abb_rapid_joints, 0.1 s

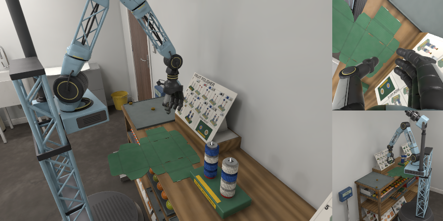R joints 27 24 10 125 -6 34 -34, 536 -153 197, -5 3 -100, 93 37 -3, 44, tips 0 -36 175, 30 31 178, 0 31 178, -30 31 178. Torso joints 630. Base. Camera -86 -1053 740, 48 75 -45, 83 -56 -5
MoveAbsJ [26.8,24.4,10.0,125.4,-6.3,33.6,-33.8], vmax, fine, tool0;
g_MoveTo 43.7;
Set_thumb [0.0,-36.1,175.4];
Set_index [30.3,30.9,178.4];
Set_middle [0.0,30.9,177.7];
Set_ring [-30.3,30.5,177.8];
Set_torso [630.5];
Set_base [0.0,0.0,0.0];

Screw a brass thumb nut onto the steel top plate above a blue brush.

MoveAbsJ [22.7,25.3,12.0,126.4,-7.6,31.2,-33.7], vmax, fine, tool0;
g_MoveTo 43.5;
Set_thumb [0.0,-35.1,175.4];
Set_index [30.3,31.1,177.4];
Set_middle [0.0,30.9,178.7];
Set_ring [-30.3,31.7,177.8];
Set_base [0.1,-0.1,0.0];
